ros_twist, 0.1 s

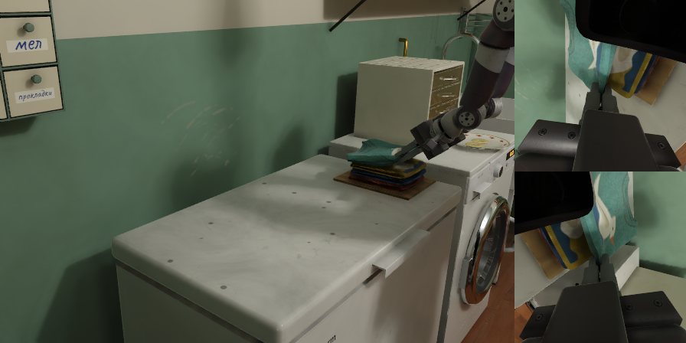R 483 -71 117, 77 -1 -64, 64 -1 77, 7. L 483 59 115, 76 -1 -65, -65 2 -76, 7. Base. Camera -66 1338 538, 61 -72 -33, -76 -65 0

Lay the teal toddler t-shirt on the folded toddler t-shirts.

right_twist: {linear: {x: -0.018, y: 0.003, z: -0.042}, angular: {x: -0.01, y: -0.07, z: 0.00}}
right_gripper: {position: 0.007}
left_twist: {linear: {x: -0.018, y: 0.000, z: -0.041}, angular: {x: 0.04, y: -0.09, z: 0.01}}
left_gripper: {position: 0.007}
cmd_vel: {linear: {x: 0.000, y: 0.000}, angular: {z: 0.00}}
